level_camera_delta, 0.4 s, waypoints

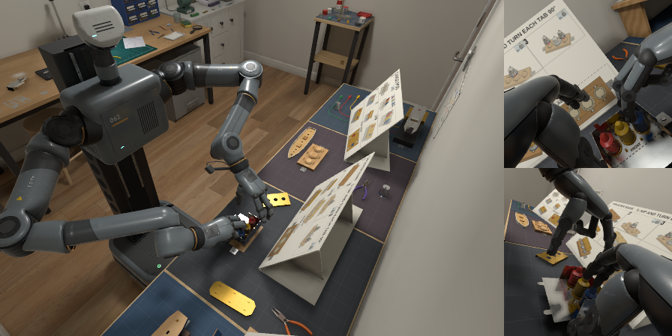R -50 788 524, 29 87 40, 87 -41 27, 60, tips 17 9 124, 27 85 125, 6 85 124, -13 40 66. L 23 758 586, 8 98 -20, -73 19 65, 96, tips 17 13 122, 29 -106 123, 6 -107 125, -13 -40 66. Base. Camera 1658, 2 70 72, 100 -3 0

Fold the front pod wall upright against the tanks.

R500503500500500501499t500500500i500500500m500498501r500500500 L486504504481478478500t500500500i500500500m500500500r500500500 B500500500
